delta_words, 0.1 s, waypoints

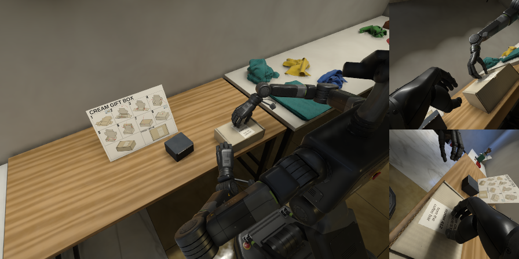R 228 847 849, -7 100 6, -86 -3 -50, 37, tips 15 20 125, 21 72 125, 4 73 126, -12 73 121, -28 75 109. L 122 811 632, 4 58 81, -2 81 -58, 27, tips 15 -26 124, 21 -68 125, 4 -67 125, -12 -68 122, -27 -70 109. Base. Camera 943, -3 72 69, 100 4 0

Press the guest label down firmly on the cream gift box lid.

R down 12 tipaway 0 close 1t500500500i500499501l500500500 L down 1 tipaway 0 open 1t500500500i499500500m500500500r500500500l499501500 B500499500
